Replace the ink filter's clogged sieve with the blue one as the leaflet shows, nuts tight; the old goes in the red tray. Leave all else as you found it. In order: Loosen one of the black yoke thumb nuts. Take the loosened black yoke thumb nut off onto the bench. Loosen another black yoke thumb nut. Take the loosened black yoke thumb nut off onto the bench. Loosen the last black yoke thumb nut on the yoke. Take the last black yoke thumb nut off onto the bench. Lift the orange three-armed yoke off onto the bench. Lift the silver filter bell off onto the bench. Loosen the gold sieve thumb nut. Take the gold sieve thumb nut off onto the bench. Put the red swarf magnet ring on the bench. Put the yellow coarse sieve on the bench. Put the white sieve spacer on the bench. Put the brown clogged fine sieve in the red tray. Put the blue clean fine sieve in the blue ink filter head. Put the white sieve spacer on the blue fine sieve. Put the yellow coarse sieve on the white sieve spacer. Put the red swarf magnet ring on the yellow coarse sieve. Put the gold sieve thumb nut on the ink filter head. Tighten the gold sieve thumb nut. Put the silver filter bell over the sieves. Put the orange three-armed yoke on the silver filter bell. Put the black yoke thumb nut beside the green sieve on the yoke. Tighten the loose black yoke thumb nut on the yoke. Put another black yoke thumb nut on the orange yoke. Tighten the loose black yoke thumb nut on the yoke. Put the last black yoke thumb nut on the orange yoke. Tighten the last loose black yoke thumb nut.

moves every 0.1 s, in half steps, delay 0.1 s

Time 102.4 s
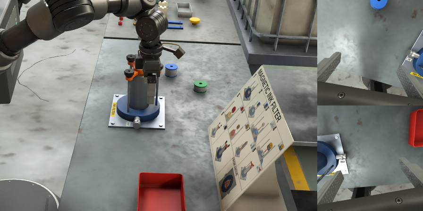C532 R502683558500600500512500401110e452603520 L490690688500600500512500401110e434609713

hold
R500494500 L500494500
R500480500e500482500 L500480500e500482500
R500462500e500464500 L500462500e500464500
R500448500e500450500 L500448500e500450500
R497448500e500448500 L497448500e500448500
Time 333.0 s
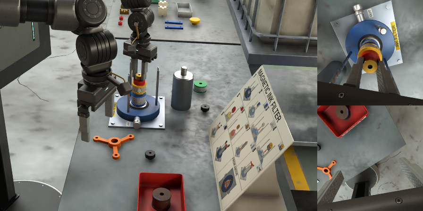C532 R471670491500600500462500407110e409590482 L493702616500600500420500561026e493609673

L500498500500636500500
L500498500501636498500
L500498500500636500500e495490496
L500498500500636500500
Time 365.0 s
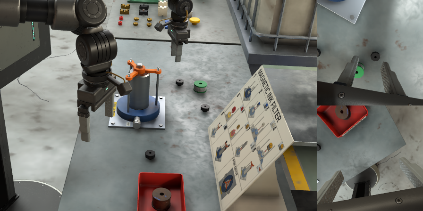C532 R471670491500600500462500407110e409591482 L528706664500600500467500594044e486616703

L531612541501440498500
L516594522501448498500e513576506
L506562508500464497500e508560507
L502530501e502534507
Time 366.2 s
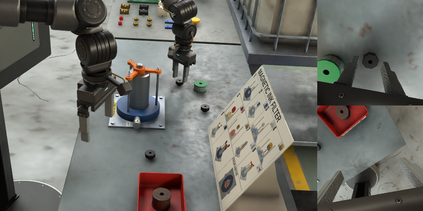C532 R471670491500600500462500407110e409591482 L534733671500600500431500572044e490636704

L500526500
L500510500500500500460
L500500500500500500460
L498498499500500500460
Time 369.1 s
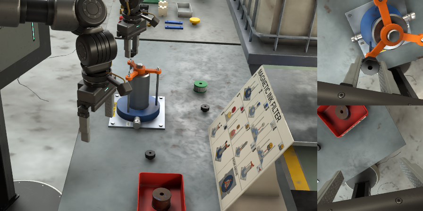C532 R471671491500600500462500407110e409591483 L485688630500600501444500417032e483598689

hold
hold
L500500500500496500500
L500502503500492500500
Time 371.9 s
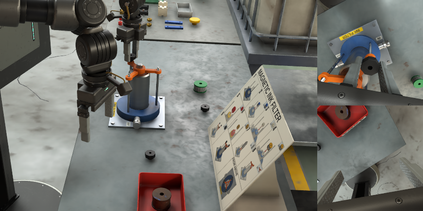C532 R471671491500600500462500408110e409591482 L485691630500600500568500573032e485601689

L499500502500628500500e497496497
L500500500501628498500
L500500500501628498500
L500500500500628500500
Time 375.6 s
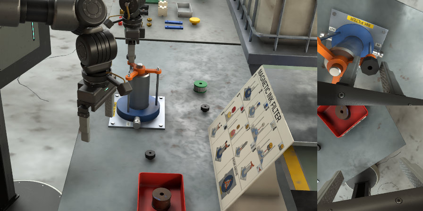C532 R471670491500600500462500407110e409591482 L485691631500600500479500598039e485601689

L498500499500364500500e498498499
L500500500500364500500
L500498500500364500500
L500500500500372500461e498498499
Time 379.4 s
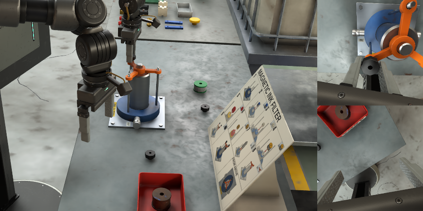C532 R471670491500600500462500407110e409591482 L485691630500600500481500402033e485601688

hold
L500500500500472500500
L498500499500426500500
L498500499500384500500e498498499
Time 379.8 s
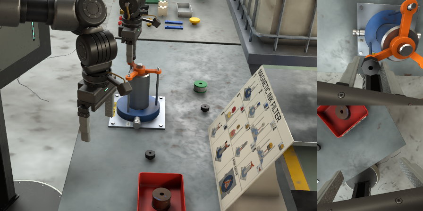C532 R471670491500600500462500407110e409591482 L485691631500600500485500401040e485601689

L500500500500368500500
L500500500498366499500
L500500500500364500500e500498500
L500500500500364500500
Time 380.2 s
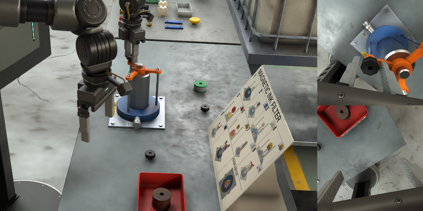C532 R471671491500600500462500408110e409591482 L485691630500600500562500421040e485602689

L500500500500364500500
L500500500500366500500e497498500
L500500500500366500500
L500498500500364500500
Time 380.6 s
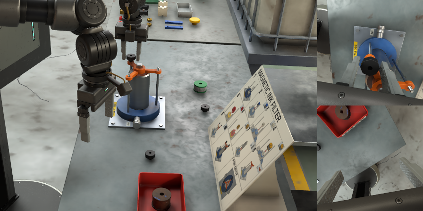C532 R471671491500600500462500407110e409591482 L485691630500600500600500499040e485601689

L497500500500364500500e500498500
L499500502500364500500
L500500500501364498500
L500500500500364500500e498498499
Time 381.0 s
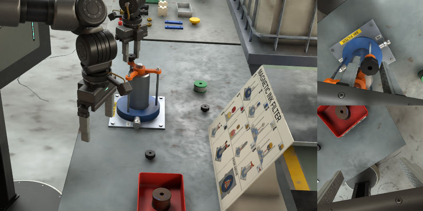C532 R471670491500600500462500407110e409591482 L485691631500600500563500577040e485601689

L500500500500364500500
L500498500500364500500
L498500499500364500500e498498499
L500500500500364500500
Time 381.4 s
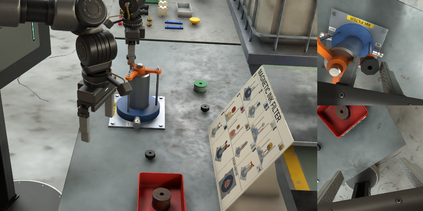C532 R471671491500600500462500407110e409591482 L485691631500600500479500598040e485601689

L500500500500364500500
L500498500500364500500e500498500
L500500500500362500500
L500500500500390500460
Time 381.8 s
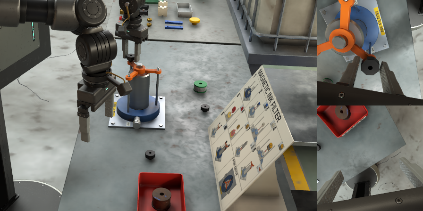C532 R471670491500600500462500408110e409591483 L485691630500600500410500544040e485601689

L498500499500440500500
L499500502500480500500
hold
L500500500500526500500
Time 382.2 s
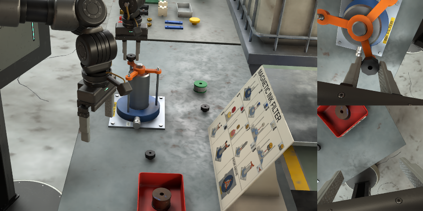C532 R471671491500600500462500407110e409591482 L485691630500600500400500496032e485601688

L500500500500574500500e498496499
L500500500500616500500
L500500500500634500500
L500500500500634500500e500500500
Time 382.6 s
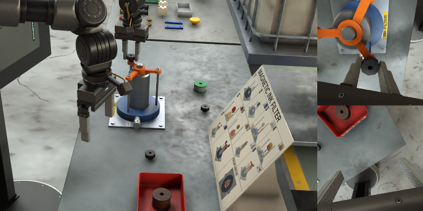C532 R471670491500600500462500407110e409591482 L485691630500600500407500536032e485601688

L500500500500634500500
L500500500500636500500
L499500502500636500500e498500499
L499500502500636500500
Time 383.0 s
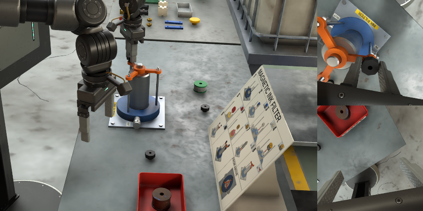C532 R471670491500600500462500407110e409591482 L485691630500600500469500595032e485601689

L499500502500636500500
L499500502500636500500e500500500
L500500500500636500500
L500500500500636500500
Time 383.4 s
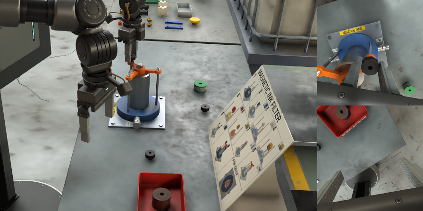C532 R471671491500600500462500408110e409591482 L485691630500600500555500584032e485601689

L500500500500636500500e500500500
L500500500500636500500
L499500502500634500500
L499500502500636500500e500500500
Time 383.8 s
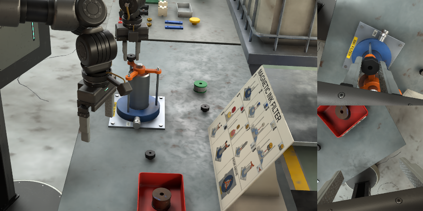C532 R471671491500600500462500407110e409591482 L485691630500600500600500509032e485601688

L499500502500636500500
L500500500500636500500
L500500500500634500500e499500502
L500500500500634500500
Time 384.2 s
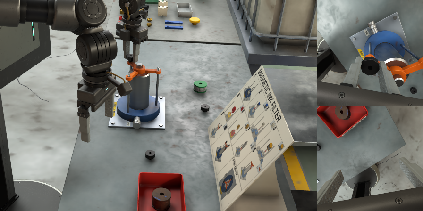C532 R471671491500600500462500407110e409591482 L485692630500600500569500427032e485602688

L500500500500634500500
L500500500500610500500e500498500
L500500500500562500500
hold
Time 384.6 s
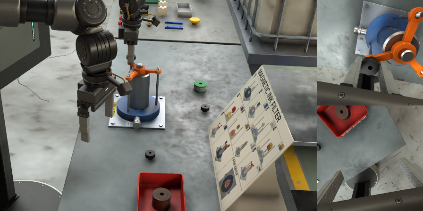C532 R471670491500600500462500408110e409591483 L485692630500600500491500400032e485602688

hold
hold
L500500500500500500510
L500500500500500500508
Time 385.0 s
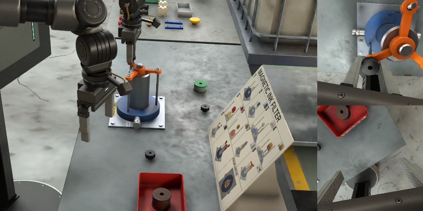C532 R471671491500600500462500407110e409591482 L485692630500600500482500402032e485601688

hold
hold
L499500502500472500500
L499500502500426500500
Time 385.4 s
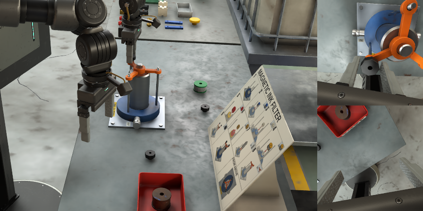C532 R471671491500600500462500407110e409591482 L485692630500600500483500402040e485601688

L500500500500386500500e500500500
L500500500500368500500
L500498500500364500500
L500500500500364500500e499498502
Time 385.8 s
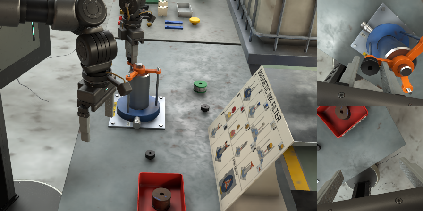C532 R471671491500600500462500407110e409591482 L485692630500600500553500415040e485601688

L500500500498364499500
L500500500498364499500
L500498500500364500500e498498499
L500500500500364500500
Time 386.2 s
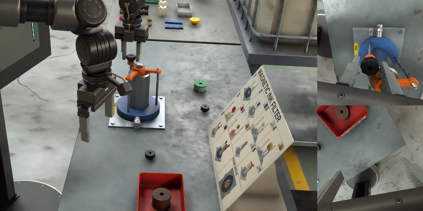C532 R471671491500600500462500407110e409591482 L485692631500600500599500489040e485602689

L500500500500364500500
L497500500500364500500e498498499
L499500502500364500500
L500500500500364500500
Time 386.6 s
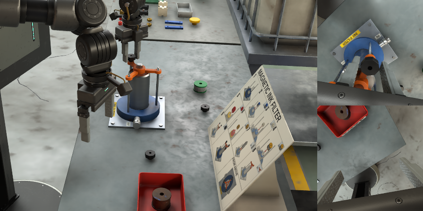C532 R471671491500600500462500407110e409591482 L485692631500600500571500571040e485602689

L500500500500364500500e498498499
L500500500500364500500
L500498500500364500500
L498500499500364500500e501498498
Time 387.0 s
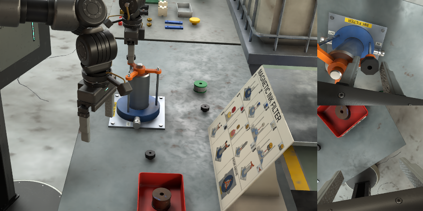C532 R471671491500600500462500407110e409591483 L485692631500600500489500599040e485601688

L500500500500364500500
L500500500500364500500e497494497
L500500500500366500500
L500500500500364500500
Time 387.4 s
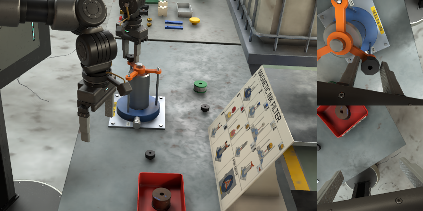C532 R471671491500600500462500407110e409591482 L485692631500600500415500553040e485601688

L498500499500392500460e500498500
L500500500500438500500
hold
hold
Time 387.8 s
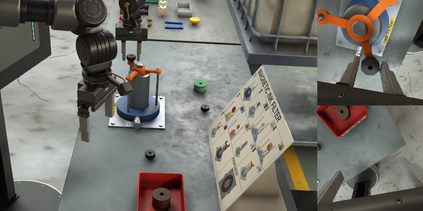C532 R471670491500600500462500407110e409591483 L485692630500600500400500495040e485601688

hold
hold
hold
hold
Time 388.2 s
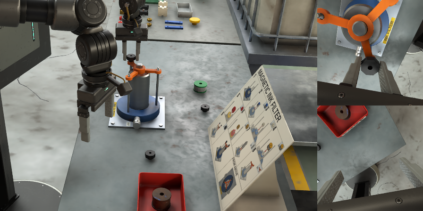C532 R471670491500600500462500407110e409591483 L485692630500600500400500495033e485601688

L500500500500526500500
L500500500500574500500
L500500500500614500500e502500501
L500500500500634500500
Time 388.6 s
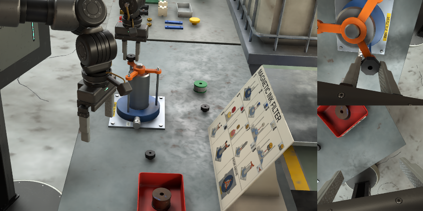C532 R471670491500600500462500407110e409591483 L485692630500600500403500524033e485601688

L500500500500636500500
L500500500500636500500e499500502
L500500500500636500500
L499500502500636500500
